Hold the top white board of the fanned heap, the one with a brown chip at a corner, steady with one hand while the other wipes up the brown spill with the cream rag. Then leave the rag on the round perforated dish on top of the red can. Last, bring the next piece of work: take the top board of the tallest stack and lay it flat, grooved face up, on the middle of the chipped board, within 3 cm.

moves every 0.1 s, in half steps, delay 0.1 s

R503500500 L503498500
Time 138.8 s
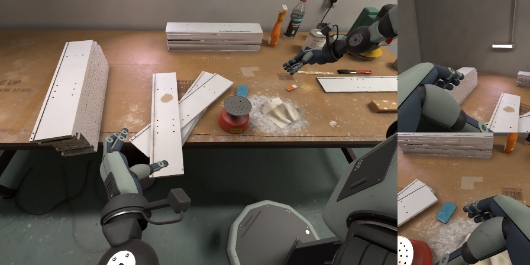C554 R585604397427567486516537592081t513490603i518589604m503590605r489590602e613513335 L477579297525553581581535453081t513510603i518411604m503411605r489410602e517589190

hold
Ri501500500r500491501
Rm501500500r500464495
Ri502500500m502500500r502447472
Rr502458456
Rr502482465
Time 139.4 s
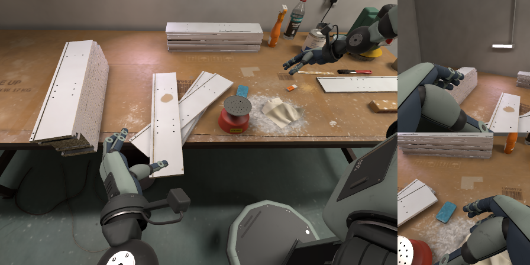C554 R585604397427567486516537592081t513490603i519589604m504590605r489564601e613513335 L477579297525553581581535453081t513510603i518411604m503411605r489410602e517589190

Rr501497483
Rr500499494
Ri500499501r500500495
R511528508512490501500t500503501i500494501m500496500
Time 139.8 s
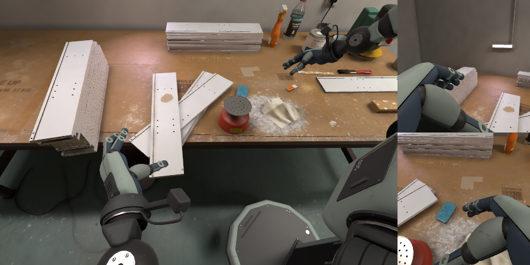C554 R585604397427567486516536592081t513489603i520589604m505590605r492534560e613513335 L477579297525553581581535453081t513510603i518411604m503411605r489410602e517589190

R522574521528474503500t500507501i500490501m500493500
R534604522536466501500t500510501i500490500m500490500 L505498503
R539606511537466500500t500511500i500493499m500490500
R537598497537468500500t500504500i500500499m500495500
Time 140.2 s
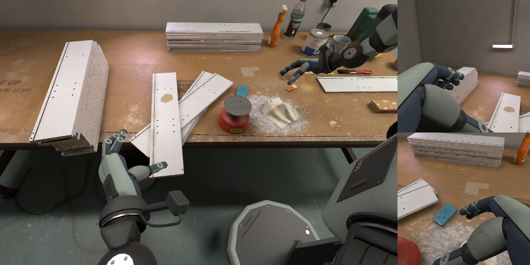C554 R587614400429569486504524597075t513494604i520580607m505584605r491534556e621519358 L476579297525553581581535453081t513510603i518411604m503411605r489410602e517589190

R533594484537468500500t500504500i500499500m500495500
R531592481534468500500t500505500i500497500m500497500
R525586486523480499500t500501500i500499500m500499500
R518580496510492500500t500504500i500499500m500498500
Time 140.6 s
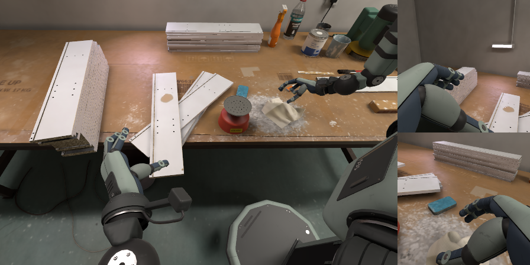C554 R595638398432572488477495597059t513503605i520575606m505575605r491534556e647545387 L477579297525553581581535453081t513510603i518411604m503411605r489410602e517590190

R508572499t500499500m500499500
R503562500
R501538498t500499500m500501500
R501512498
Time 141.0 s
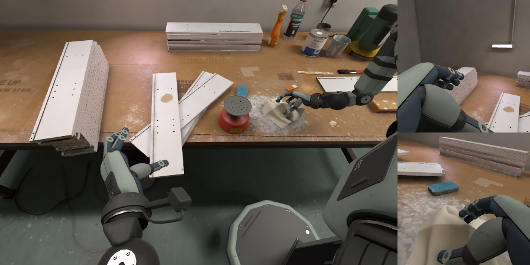C554 R597655398433573489474491596057t513504605i520574605m505574605r491534556e657566393 L477579298525553581581535453081t513510603i518411604m503411605r489410602e517589190

hold
hold
hold
hold
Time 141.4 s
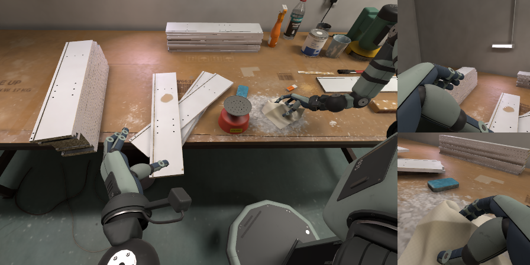C554 R597656398433573489474491596058t513504605i520574606m505575605r491534556e658567393 L477579297525553581581535453081t513510603i518411604m503411605r489410602e517589190

R502500497
hold
hold
R501498498
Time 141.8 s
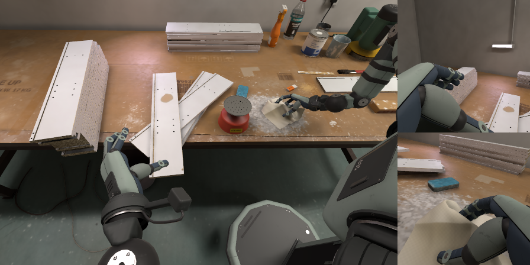C554 R597656398433573489474491596058t513504605i520574606m505575605r491534556e658568393 L477579298525553581581535453081t513510603i518411604m503411605r489410602e517589190

hold
hold
R501502498
R501508498
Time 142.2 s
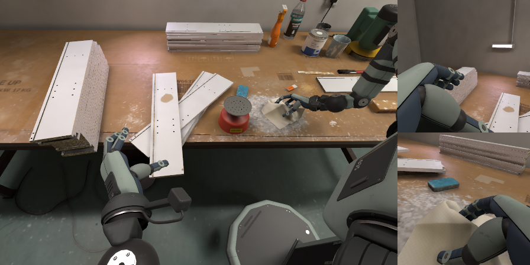C554 R597656398433573489474491596058t513504605i520574606m505575605r491534556e658568393 L477579298525553581581535453081t513510603i518411604m503411605r489410602e517589190

R503512500
R502510501
R501510498
R501510498
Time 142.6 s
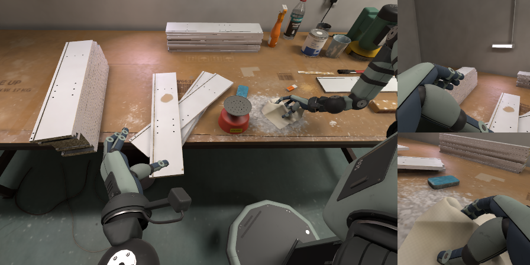C554 R597658398433573489474491596058t513504605i520574606m505575605r491534556e659570393 L477579298525553581581535453081t513510603i518411604m503411605r489410602e517589190

R501510498
R501510498
R501498498t498500500
hold
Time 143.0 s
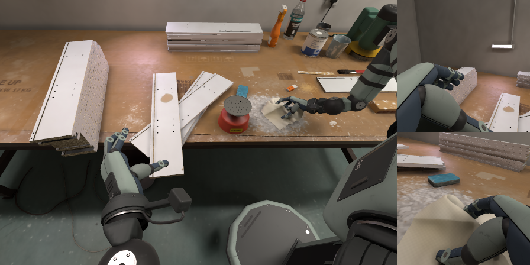C554 R597660398432573488474491596058t515504605i520574606m505575605r491534556e659572393 L477579297525553581581535453081t513510603i518411604m503411605r489410602e517589190

Rt497499500m500499500
hold
hold
hold
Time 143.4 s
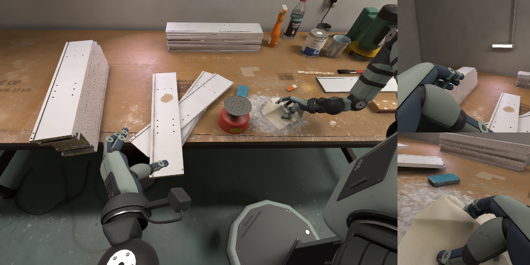C554 R597660398433573488474491596058t513504605i520574606m505575605r491534556e659571393 L477579298525553581581535453081t513510603i518411604m503411605r489410602e517589190

hold
R503502500t499501500i500499500m500498500
Rt499504500i500496500m500495500
Rm500495500
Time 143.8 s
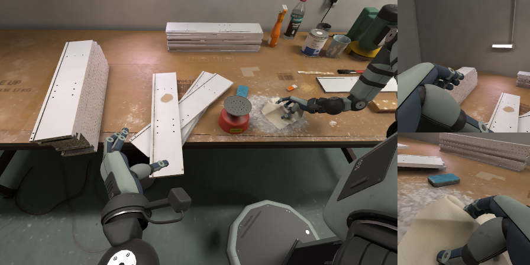C554 R597660398433573488474491596058t513504605i520574606m505574605r491534556e659571393 L477579297525553581581535453081t513510603i518411604m503411605r489410602e517589190

Rt499504500i500496500m500495500
Rt498504500i500496500m500495500
Rt498504500i500495500m500495500
Rt498504500i500495500m500495500
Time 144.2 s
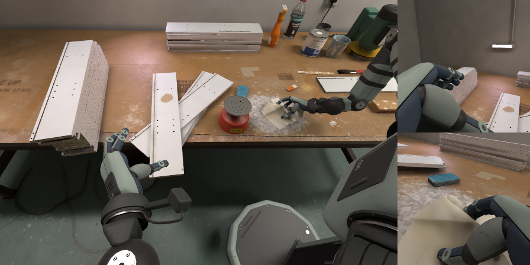C554 R598660397433573488474491596050t514507605i520570605m505569605r491534556e659572393 L477579297525553581581535453081t513510603i518411604m503411605r489410602e517589190

Rt498504500i500495500m500495500
Rt499504500i500495500m500495500
Rt499504500i500495500m500495500
Rt499505500i500494500m500495500
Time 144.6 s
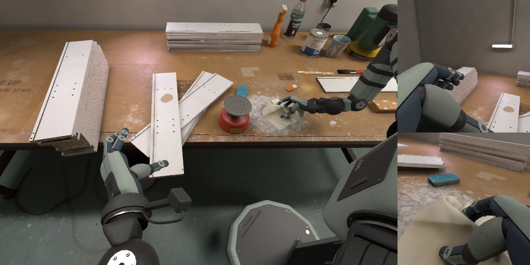C554 R597660398433573489474491596040t514510605i520563606m506563605r491534556e659572393 L477579297525553581581535453081t513510603i518411604m503411605r489410602e517589190

Rt499505500i500494500m499494500
Rt499505500i500494500m499494500
Rt499505500i500494500m499494500
R501502498t500506500i500494500m500494500
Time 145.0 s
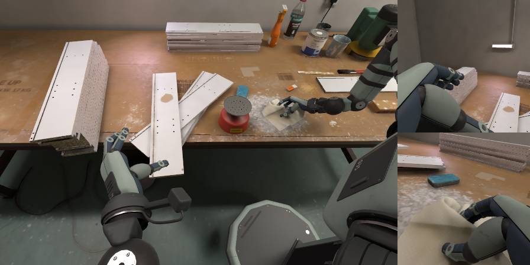C554 R597660398432573489474490596028t513516605i520556606m506558606r491534556e659572393 L477579297525553581581535453081t513510603i518411604m503411605r489410602e517589190

Rt500506500i500494500m500494500
Rt500506500i500494500m500494500
Rt500506499i500494499m499493499
Rt500506499i500493499m499493499
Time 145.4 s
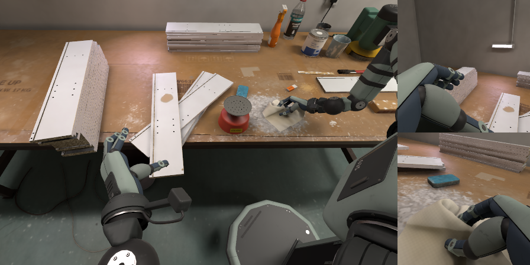C554 R597660398432573489474490596015t513523605i520548606m506553606r491534556e659572393 L477579297525553581581535453081t513510603i518411604m503411605r489410602e517589190

Rt500505499m499493499
Rt500504500i500496499m500494499
Rt500503500i500496499m500494499
Rt500503501m500494500
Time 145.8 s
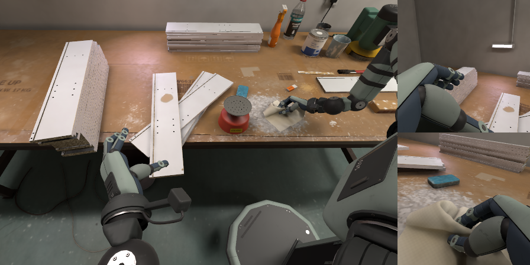C554 R597659398432573489474490596003t513529604i520542605m506547606r491534556e659572393 L477579297525553581581535453081t513510603i518411604m503411605r489410602e517589190

Rt500504500m499495500
Rt500506500m499494500
Rt500507499m499494499
Rt500508499i499497499m500498499
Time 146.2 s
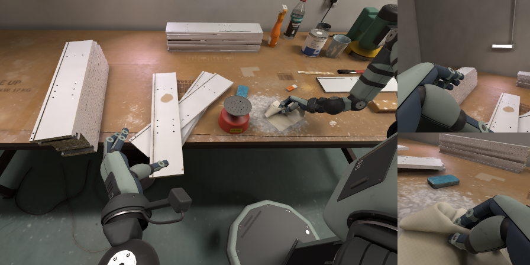C554 R597659398432573489474490596000t513530605i521541605m506543606r491534556e659571393 L477579297525553581581535453081t513510603i518411604m503411605r489410602e517589190

Rt501515495i498495499m499492496r500500499
Rt503527488i496489495m498486492r500500497
Rt505535481i494484492m497481489
Rt505535481m497481489r500500498
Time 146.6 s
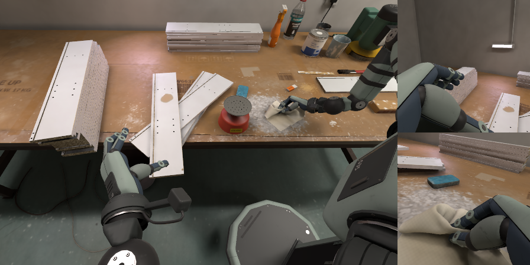C554 R597659398432573489474490596000t512532605i521540605m506543606r491534554e659571393 L477579297525553581581535453081t513510603i518411604m503411605r489410602e517589190

Rr500500498
Ri494485492r500500498
Rr500500498
Rr500500498
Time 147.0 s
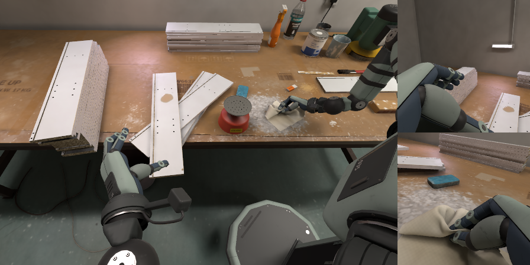C554 R597659398432573489474490596000t512533605i520540605m506542606r491534551e659571393 L477579297525553581581535453081t513510603i518411604m503411605r489410602e517589190

R502500497r500500498 L500500503t500499501i500502501m500502500r500502500
R502474497r500501498 L500506520498494499500t500495501i500505501m500505500r500505500
R500444497r500501498 L499512539496490499500t500492501i500508501m500508500r500508500
R493424500t504528486i495489494m498485491 L499514546496488499500t500490501i500509500m500510500r500510500
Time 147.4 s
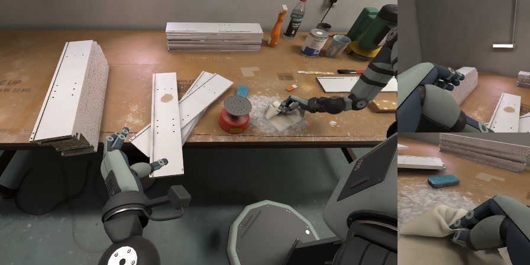C554 R597657398433573489474491596000t512533605i520540605m506542606r491534549e659569393 L477580299524553581582534454081t513508604i518414605m503413605r489412602e516588191

R484418501t503520492i497492497m498489494r500501498 L498516548496486499500t500490500i500510500m500511500r500511500
R466414503504498501500t502519493i497493497r500501499 L498516548496486499500t500489500i500510500m500511500r500511500
R448412504510496500500t502519493r500501499 L499514546497486500500t500496500i500501500m500503500r500506500
R438408505512496501500m497489494r500501500 L501514547497486500500t500491500i500505500m500503500r500506500
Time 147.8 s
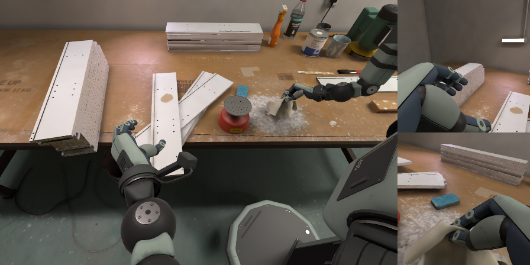C554 R593640398433573489473490596000t513532605i522540605m507542607r491535547e650549388 L476583310516556581586532460057t513496605i518426605m503426605r490426602e511580196

R433406504510496500500 L498514548497486498500t500499500i500501500r500501500
R432404505510496500500 L498514548497488498500t500497500i500504500m500505500r500503500
R430406504510496500500 L498514548496488499500t500494500i500503500m500502500
R430408504512496501500t502519493 L498514548496486499500t501481497i500510499m500505499
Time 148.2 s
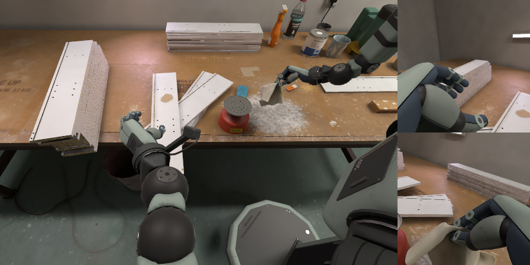C554 R579620400433574493470482594000t512533605i522539605m503540606r491536547e633528373 L475587321509558581590530468049t513491605i518429606m503429605r490430602e505570205

R429412506513496499500e421450387 L498514548496486499500t499500500i500502500m500502500
R425420505510496500500e425470392 L499514549496486499500t500505500
R418430505510496500500 L499514549496486499500
R413440504510496500500 L499514549496488499500t500504500
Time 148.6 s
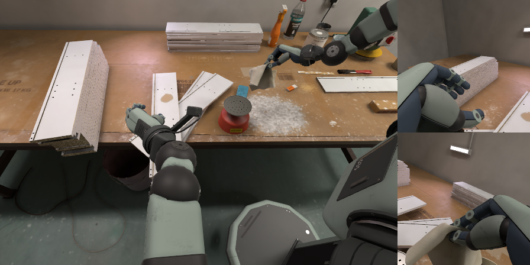C554 R563601401434575497467474591000t512533605i522539605m503540606r491536547e617516349 L473591332502561579593528477039t513485604i518434605m504433605r490432602e501561218

R408448505510494500500 L498514550494488501500
R402460503510494500500e466508476 L499514549496486499500
R396468501512496501500e482508502 L499514549496486499500
R394476503512496501500t502520492i495492497m501490495e483514520 L499514549496488499500
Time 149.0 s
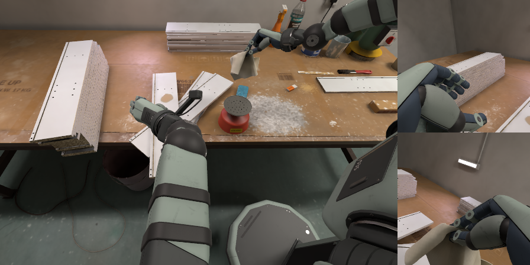C554 R542590402434575500463468587000t512533605i522539605m503540606r491536547e607516336 L472594343495564577595527485044t513489604i518433605m504433605r490432602e498554234

R392480503512496501500t503524490i495491496m501488493e469524522 L499514549496488499500
R387480503512496501500t503527488i495489495m500487492e461530526 L501518540496486499500
R387482500510496500500t503530486i494487494m498485491e459536532 L501522530496486502500
R388482501510496500500t504532483i494486493m498484489e452544532 L501524526496486502500
